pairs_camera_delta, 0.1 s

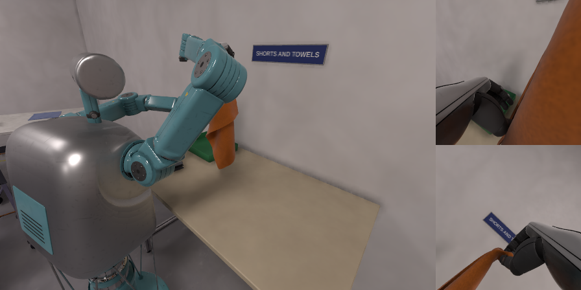R 40 -322 807, 45 42 79, 48 -86 19, 2, tips 16 41 122, 16 60 125, 4 57 124. L -8 -99 1008, 69 64 34, 4 43 -90, 32, tips 15 -23 124, 21 -71 125, 4 -70 125. Base. Camera 1438, 2 -91 -42

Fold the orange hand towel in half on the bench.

R: position x=+0 y=+0 z=+0 rotation rx=+0.1 ry=+0.0 rz=+0.0 grip=-2 thumb thumb_x=+2 thumb_y=+20 thumb_z=-10 index index_x=+4 index_y=-21 index_z=-9 middle middle_x=+0 middle_y=-8 middle_z=-3 | L: position x=-1 y=+5 z=+5 rotation rx=+0.0 ry=-0.5 rz=-0.2 thumb thumb_x=+0 thumb_y=-1 thumb_z=+0 index index_x=+0 index_y=-1 index_z=+0 middle middle_x=+0 middle_y=+0 middle_z=+0 | base forward=+0 left=+0 turn_left=+0.0
